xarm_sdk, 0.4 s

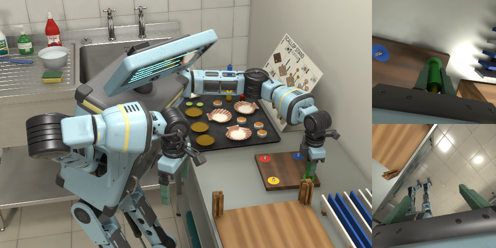R 333 -274 1190, 0 0 -100, 0 -100 0, 110. L 619 244 959, 0 0 -100, 52 -86 0, 24. Base. Camera 807 -1209 2092, -35 76 -55, 91 42 -1
right.set_servo_cartesian([333.5, -274.5, 1190.0, 179.9, 0.0, 0.1])
right.set_gripper_position(850)
left.set_servo_cartesian([619.1, 244.4, 959.1, 179.9, -0.1, 31.1])
left.set_gripper_position(182)
base.move(0.0, 0.0, 0.0)

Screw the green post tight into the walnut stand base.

left.set_servo_cartesian([619.2, 244.2, 959.1, 180.0, -0.1, 27.1])
left.set_gripper_position(104)
base.move(-0.1, 0.2, 0.0)
